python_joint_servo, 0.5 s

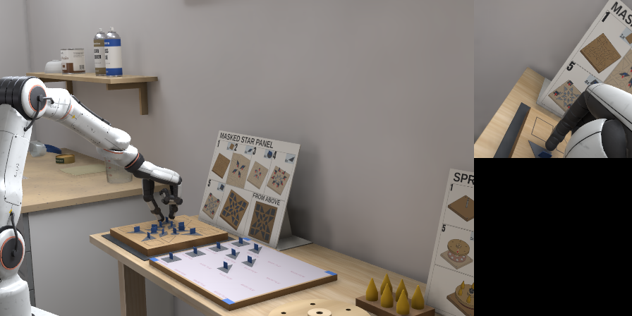R joints -16 17 102 -60 42 65, 714 92 48, 10 -4 -99, 90 -43 11, 4, tips 21 48 176, 23 84 178, 9 62 96, -14 58 87, -31 57 79. Torso joints 411. Base. Camera -714 -1311 563, 78 61 -17, 61 -79 -3
arm.servo_j([-0.273, 0.289, 1.783, -1.049, 0.735, 1.134])
arm.gripper.move(0.004)
arm.move_thumb(0.021, 0.048, 0.176)
arm.move_index(0.023, 0.084, 0.178)
arm.move_middle(0.009, 0.062, 0.096)
arm.move_ring(-0.014, 0.058, 0.087)
arm.move_little(-0.031, 0.057, 0.079)
torso.move(0.411)
base.move(0.000, 0.000, 0.000)

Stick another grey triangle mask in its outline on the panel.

arm.servo_j([-0.185, 0.215, 1.799, -0.951, 0.715, 0.976])
arm.move_thumb(0.022, 0.049, 0.176)
arm.move_index(0.022, 0.084, 0.178)
arm.move_middle(0.009, 0.062, 0.103)
arm.move_ring(-0.014, 0.058, 0.092)
arm.move_little(-0.030, 0.056, 0.083)
